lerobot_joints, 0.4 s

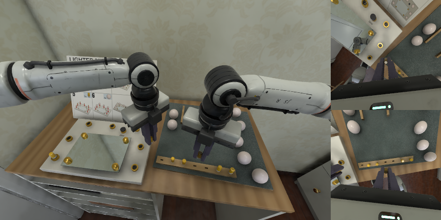R joints 77 46 -75 129 -94 100 119, 340 -163 939, 0 0 -100, -61 -79 0, 13. L joints 95 10 -96 91 95 -85 -67, 427 -17 941, 0 0 -100, 53 -85 0, 12. Torso joints 371. Base. Head -11 44. Camera 150 -16 1344, 71 -14 -70, -19 -98 0
{"right_j1.pos": 76.7, "right_j2.pos": 46.3, "right_j3.pos": -75.0, "right_j4.pos": 128.6, "right_j5.pos": -93.8, "right_j6.pos": 99.9, "right_j7.pos": 118.6, "right_grip.pos": 10, "left_j1.pos": 95.5, "left_j2.pos": 9.7, "left_j3.pos": -95.7, "left_j4.pos": 90.7, "left_j5.pos": 95.2, "left_j6.pos": -85.2, "left_j7.pos": -67.3, "left_grip.pos": 10, "t1.pos": 371.3, "forward.pos": 0.0, "left.pos": 0.0, "turn_left.pos": 0.0, "pan.pos": -10.9, "tilt.pos": 44.1}

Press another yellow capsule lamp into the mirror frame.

{"right_j1.pos": 81.3, "right_j2.pos": 26.8, "right_j3.pos": -80.0, "right_j4.pos": 116.9, "right_j5.pos": -93.9, "right_j6.pos": 98.8, "right_j7.pos": 125.5, "right_grip.pos": 0, "left_j1.pos": 95.3, "left_j2.pos": 17.5, "left_j3.pos": -96.5, "left_j4.pos": 81.9, "left_j5.pos": 95.9, "left_j6.pos": -86.0, "left_j7.pos": -82.4, "left_grip.pos": 0, "t1.pos": 373.3, "forward.pos": 0.0, "left.pos": 0.0, "turn_left.pos": 0.0, "pan.pos": -10.9, "tilt.pos": 44.1}
